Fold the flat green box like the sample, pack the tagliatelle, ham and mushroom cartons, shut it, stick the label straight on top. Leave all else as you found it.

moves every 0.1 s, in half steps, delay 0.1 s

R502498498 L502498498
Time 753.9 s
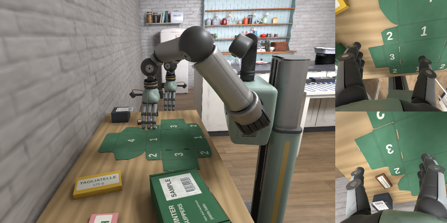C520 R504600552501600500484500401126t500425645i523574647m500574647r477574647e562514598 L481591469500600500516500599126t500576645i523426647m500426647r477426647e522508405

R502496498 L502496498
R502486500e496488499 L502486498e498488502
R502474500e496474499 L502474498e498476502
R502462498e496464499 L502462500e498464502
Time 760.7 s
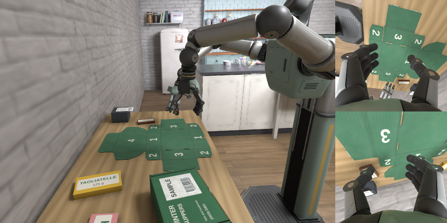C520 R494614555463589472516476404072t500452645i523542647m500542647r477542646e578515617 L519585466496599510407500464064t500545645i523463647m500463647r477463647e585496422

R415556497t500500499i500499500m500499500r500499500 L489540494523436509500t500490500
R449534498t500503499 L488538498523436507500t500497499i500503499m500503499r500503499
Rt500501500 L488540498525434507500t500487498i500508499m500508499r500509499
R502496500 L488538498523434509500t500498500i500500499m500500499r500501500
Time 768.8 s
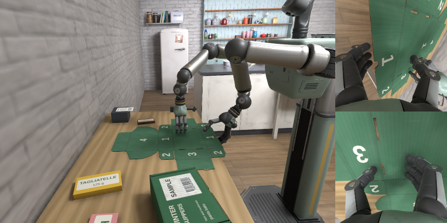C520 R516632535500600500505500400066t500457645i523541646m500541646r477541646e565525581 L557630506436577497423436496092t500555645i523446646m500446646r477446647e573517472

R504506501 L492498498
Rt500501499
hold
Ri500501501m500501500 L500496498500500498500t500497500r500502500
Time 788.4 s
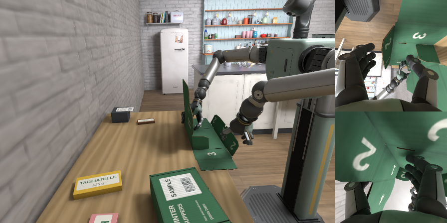C520 R531625534466557425592536485066t500457645i523541647m500541646r477541646e593540638 L579613461495581558400499493072t500546645i523455647m500456647r477455647e638529372

L598534499514500501500
L559544520516496511500
L512550541514488523500
L490554549511484527500
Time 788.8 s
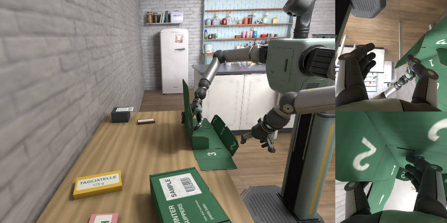C520 R531625534466557425592536485066t500457645i523541647m500541646r477541646e593540638 L595623465486573566401492489072t500546645i523455647m500456647r477455647e652535370

L488552549511482527500e476524506
L494534531507488518500e483522503
R503518505
L498500502502498502500
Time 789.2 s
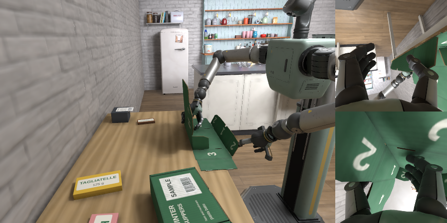C520 R531625534466557425592536485066t500457645i523541647m500541646r477541646e593540638 L594630472472568568404480480072t500546645i523455647m500456647r477455647e649538370

hold
hold
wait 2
L500500502
L497500504
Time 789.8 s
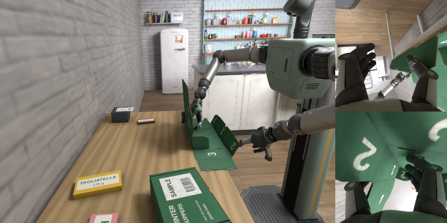C520 R531625534466557425592536485066t500457645i523542647m500541646r477541646e593540638 L593630472471567568404480480072t500546645i523455647m500456647r477455647e649539370

hold
L500498502
Ri500510500
hold
Ri500509500 L498498500t500499500r500501500
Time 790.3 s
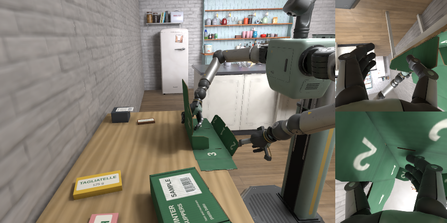C520 R531625534466557425592536485066t500457645i523542646m500541646r477541646e593540638 L593630472471567568404480480072t500546645i523455647m500456647r477455647e648539370

L476484485497490495500t500496500i500504500m500504500r500504500
L449470471494480491500
L425466487491474486500t500496500i500504500m500504500r500504500
Ri500508501 L412472513485472481500t500495500i500505500m500505500r500505500
